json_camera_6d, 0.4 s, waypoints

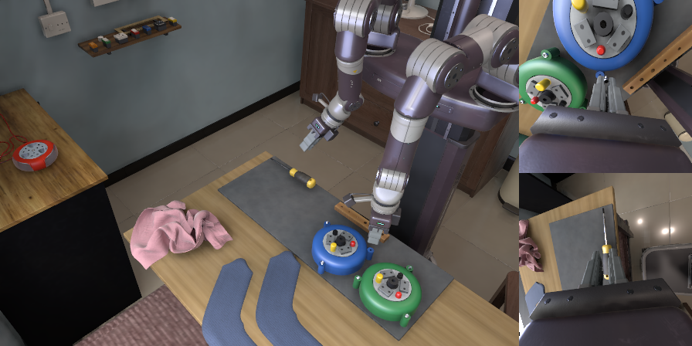R 154 -89 1372, -49 58 65, 67 -23 71, 16. L 309 173 1142, -1 74 67, 29 -64 71, 8. Base. Camera 976, 0 -75 -67
{"right": {"position": [0.154, -0.089, 1.372], "rotation": [-0.560, -0.782, 0.273, 0.669, -0.233, 0.706], "gripper": 0.016}, "left": {"position": [0.309, 0.173, 1.142], "rotation": [-0.956, -0.204, 0.210, 0.293, -0.638, 0.712], "gripper": 0.008}, "base": [0.000, 0.000, 0.000]}

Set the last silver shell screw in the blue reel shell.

{"right": {"position": [0.154, -0.090, 1.373], "rotation": [-0.556, -0.784, 0.275, 0.671, -0.229, 0.706], "gripper": 0.015}, "left": {"position": [0.311, 0.187, 1.134], "rotation": [-0.974, -0.157, 0.162, 0.225, -0.645, 0.730], "gripper": 0.000}, "base": [0.001, 0.000, 0.000]}
